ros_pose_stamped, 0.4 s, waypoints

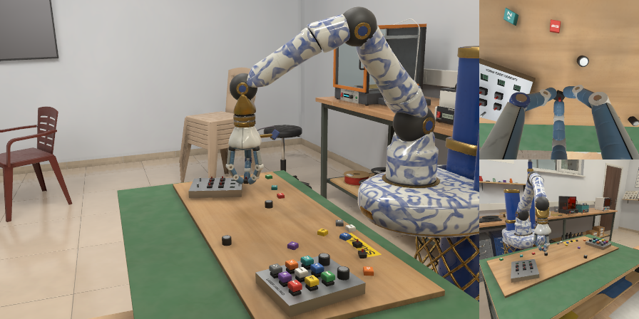R 542 -73 88, 1 0 -100, 45 89 0, 14, tips 0 -13 146, 14 8 146, -13 8 146. Base. Camera 892 1092 462, -27 -93 -25, -96 28 -4
pose: {position: {x: 0.5418, y: -0.0732, z: 0.0881}, orientation: {x: 0.231, y: 0.973, z: 0.000, w: 0.003}}
gripper: {position: 0.0141}
thumb: {thumb_x: 0.0000, thumb_y: -0.0133, thumb_z: 0.1459}
index: {index_x: 0.0144, index_y: 0.0078, index_z: 0.1461}
middle: {middle_x: -0.0134, middle_y: 0.0075, middle_z: 0.1463}
base: {forward: 0.0000, left: 0.0000, turn_left: 0.000}

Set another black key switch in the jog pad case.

pose: {position: {x: 0.5570, y: -0.1567, z: 0.0744}, orientation: {x: 0.167, y: 0.986, z: -0.001, w: 0.005}}
gripper: {position: 0.0001}
thumb: {thumb_x: 0.0000, thumb_y: -0.0083, thumb_z: 0.1433}
index: {index_x: 0.0071, index_y: 0.0035, index_z: 0.1421}
middle: {middle_x: -0.0056, middle_y: 0.0036, middle_z: 0.1428}
